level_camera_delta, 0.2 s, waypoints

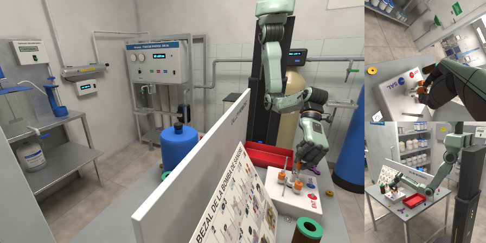R 428 426 565, -36 93 2, -12 -2 -99, 7, tips 19 39 148, 21 76 149, 8 54 76, -14 52 68. Base. Camera 576, -2 38 92, 100 5 0

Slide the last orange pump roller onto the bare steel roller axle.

R500505500500500500493t501511497i501489497m500500500r500499501 B500500500
